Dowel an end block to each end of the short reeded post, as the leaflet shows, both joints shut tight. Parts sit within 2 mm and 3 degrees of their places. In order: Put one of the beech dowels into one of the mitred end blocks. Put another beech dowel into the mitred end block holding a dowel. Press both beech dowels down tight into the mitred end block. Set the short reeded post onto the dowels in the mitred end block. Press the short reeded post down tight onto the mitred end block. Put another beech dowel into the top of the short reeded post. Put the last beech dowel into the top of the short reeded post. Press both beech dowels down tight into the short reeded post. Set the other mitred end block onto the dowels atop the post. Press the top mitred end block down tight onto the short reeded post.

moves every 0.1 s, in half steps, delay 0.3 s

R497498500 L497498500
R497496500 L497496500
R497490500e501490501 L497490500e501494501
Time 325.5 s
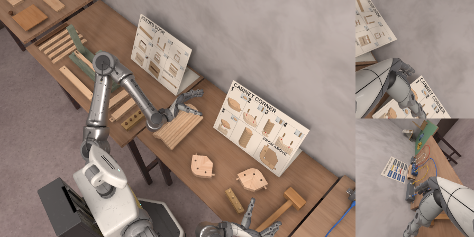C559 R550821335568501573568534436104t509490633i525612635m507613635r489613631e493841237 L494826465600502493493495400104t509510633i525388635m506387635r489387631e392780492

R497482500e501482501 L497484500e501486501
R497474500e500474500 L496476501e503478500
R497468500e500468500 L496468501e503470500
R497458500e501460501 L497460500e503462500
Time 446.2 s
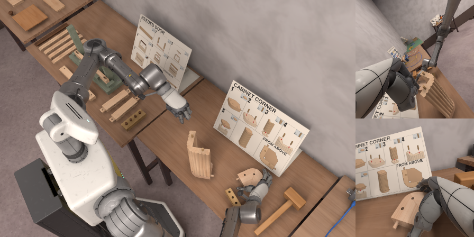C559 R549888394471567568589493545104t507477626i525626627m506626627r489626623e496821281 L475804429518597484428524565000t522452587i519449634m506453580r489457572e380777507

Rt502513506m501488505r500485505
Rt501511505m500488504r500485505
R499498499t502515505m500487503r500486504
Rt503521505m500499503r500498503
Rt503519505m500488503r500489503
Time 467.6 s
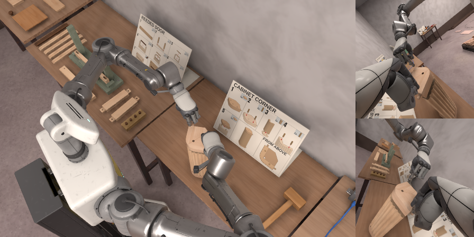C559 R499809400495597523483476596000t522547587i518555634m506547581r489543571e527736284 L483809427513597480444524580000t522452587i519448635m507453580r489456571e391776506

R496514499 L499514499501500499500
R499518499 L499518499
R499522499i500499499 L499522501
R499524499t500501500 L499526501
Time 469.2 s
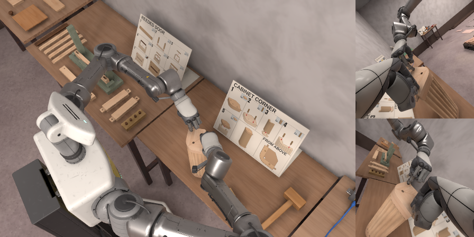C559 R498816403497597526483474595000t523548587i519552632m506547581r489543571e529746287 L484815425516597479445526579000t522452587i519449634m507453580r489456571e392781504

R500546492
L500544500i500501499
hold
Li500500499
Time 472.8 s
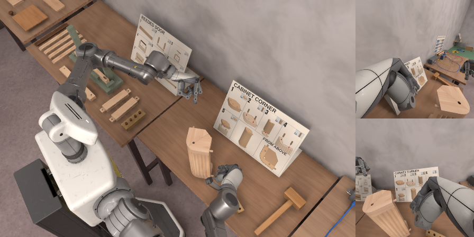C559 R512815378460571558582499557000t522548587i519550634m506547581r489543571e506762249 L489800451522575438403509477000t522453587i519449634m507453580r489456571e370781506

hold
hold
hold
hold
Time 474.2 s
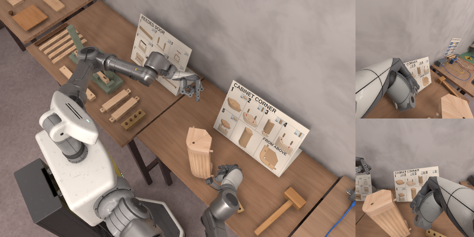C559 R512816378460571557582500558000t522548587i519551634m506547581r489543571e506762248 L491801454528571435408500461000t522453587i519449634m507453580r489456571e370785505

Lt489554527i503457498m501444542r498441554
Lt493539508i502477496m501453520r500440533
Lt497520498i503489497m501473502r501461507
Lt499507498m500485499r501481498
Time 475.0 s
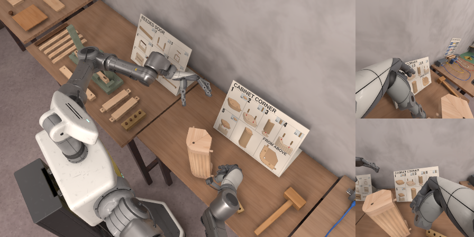C559 R512816378460571557582500558000t522548587i519551634m506547581r489543571e506762248 L491801454528571435408500461103t509509633i524390636m506390635r488392632e370785505

Rt496492531i499528505m499501521r500498514
Rt490467545i500547503m499523544r499511542
Rt488448537i505552499m500557548r498542557
Rt491453517i504531497m501561532r499569543
Rt495471501i503519496r501552520
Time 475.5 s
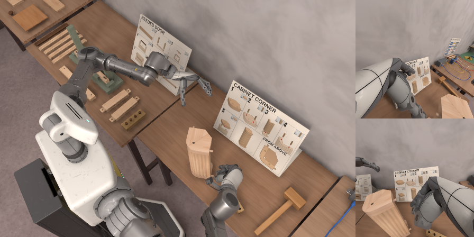C559 R512816378460571557582500558000t521548597i518559637m506547587r489542575e506762248 L491801454528571435408500461104t509510633i525389635m506387635r489387631e370785505

Rt498488498i503508498m501518500r501527501
Rr501512498
hold
Rm500501500
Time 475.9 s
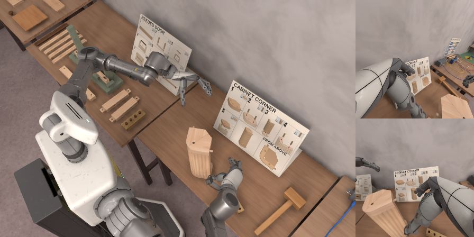C559 R512816378460571557582500558096t509495634i522607636m506607636r488601633e506762248 L491801454528571435408500461104t509510633i525389635m506387635r489387631e370785505

hold
hold
hold
hold
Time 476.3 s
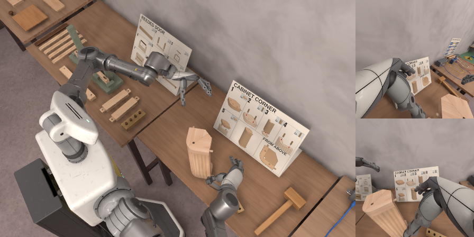C559 R512816378460571557582500558104t509490633i525612635m507613635r489613631e506762248 L491801454528571435408500461104t509510633i525389635m506387635r489387631e370785505

hold
hold
hold
hold
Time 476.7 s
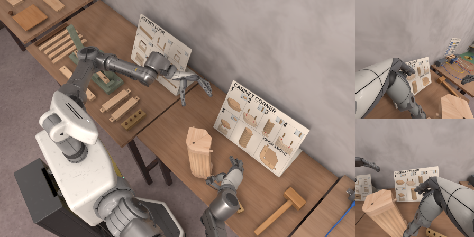C559 R512816378460571557582500558104t509490633i525612635m507613635r489613631e506762248 L491801454528571435408500461104t509510633i525389635m506387635r489387631e370785505

hold
hold
hold
hold
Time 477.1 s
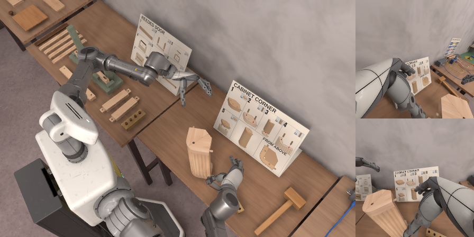C559 R512816378460571557582500558104t509490633i525612635m507613635r489613631e506762248 L491801454528571435408500461104t509510633i525389635m506387635r489387631e370785505

done
